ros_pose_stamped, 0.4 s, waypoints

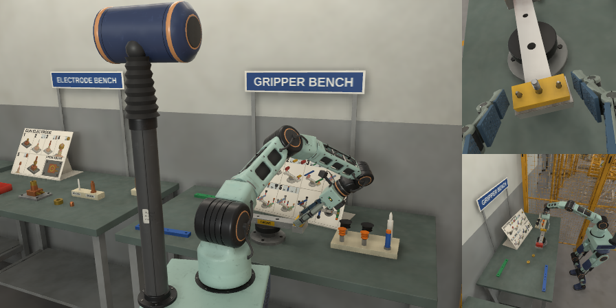R 594 -174 959, 18 71 -68, 97 -24 0, 89. Base. Camera -858 -205 1581, 95 19 -25, 19 -98 -3
pose: {position: {x: 0.5937, y: -0.1738, z: 0.9589}, orientation: {x: -0.721, y: -0.565, z: -0.315, w: 0.246}}
gripper: {position: 0.0886}
base: {forward: 0.0000, left: 0.0000, turn_left: 0.000}

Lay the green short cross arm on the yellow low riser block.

pose: {position: {x: 0.5927, y: -0.1793, z: 0.9728}, orientation: {x: -0.722, y: -0.566, z: -0.315, w: 0.245}}
base: {forward: 0.0001, left: -0.0001, turn_left: 0.000}
